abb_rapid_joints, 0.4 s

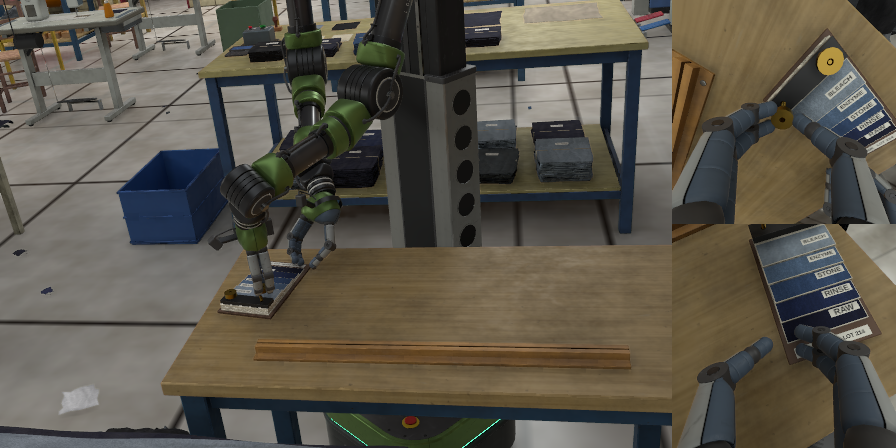R joints -51 -2 77 34 -25 85, 418 149 889, 63 17 -76, 27 -96 1, 24, tips 0 -21 145, 12 20 147, -12 20 147. L joints 5 24 58 33 -100 62, 572 212 924, 1 4 -100, -39 -92 -4, 17, tips 0 17 145, 12 -16 146, -12 -16 146. Torso joints 822. Base. Camera 1219 1368 1670, -53 -73 -44, -77 63 -12
T_ROB_R: MoveAbsJ [-50.7,-2.5,76.9,33.7,-25.4,85.4], vmax, fine, tool0;
T_ROB_R: g_MoveTo 24.1;
T_ROB_R: Set_thumb [0.0,-21.1,145.4];
T_ROB_R: Set_index [11.5,20.0,147.0];
T_ROB_R: Set_middle [-11.5,20.1,146.6];
T_ROB_L: MoveAbsJ [5.3,23.8,58.1,33.1,-100.3,62.4], vmax, fine, tool0;
T_ROB_L: g_MoveTo 16.6;
T_ROB_L: Set_thumb [0.0,17.5,145.1];
T_ROB_L: Set_index [11.5,-15.9,146.4];
T_ROB_L: Set_middle [-11.5,-16.5,146.5];
Set_torso [821.8];
Set_base [0.0,0.0,0.0];

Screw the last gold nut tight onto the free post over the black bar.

T_ROB_R: MoveAbsJ [-50.5,-2.4,76.1,35.5,-25.1,83.9], vmax, fine, tool0;
T_ROB_R: g_MoveTo 26.7;
T_ROB_R: Set_thumb [0.0,-21.4,145.5];
T_ROB_R: Set_index [11.5,19.9,147.0];
T_ROB_R: Set_middle [-11.5,24.8,148.7];
T_ROB_L: MoveAbsJ [5.2,25.0,55.5,33.4,-99.0,61.6], vmax, fine, tool0;
T_ROB_L: g_MoveTo 1.7;
T_ROB_L: Set_thumb [0.0,10.7,143.1];
T_ROB_L: Set_index [11.5,-11.8,145.2];
T_ROB_L: Set_middle [-11.5,-10.4,144.4];
Set_base [0.2,-0.2,0.0];
